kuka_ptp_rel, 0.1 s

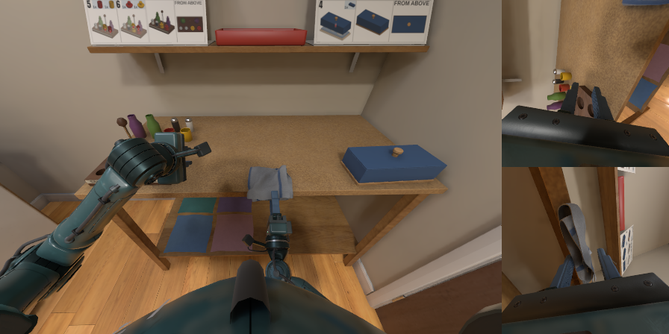R joints -1 15 -48 100 -103 -52 16, 457 -75 35, 96 -1 28, -28 0 96, 44. L joints 38 34 -34 134 16 -100 -42, 489 180 182, 82 2 -57, -57 -1 -82, 26. Torso joints 296. Base. Head 0 41. Camera 113 0 471, 75 0 -66, 0 -100 0

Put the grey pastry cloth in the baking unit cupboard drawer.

R: PTP_REL {A1 -0.16, A2 0.05, A3 -0.02, A4 0.25, A5 -0.01, A6 -0.02, A7 -0.14}
R: GRIP(40.5)
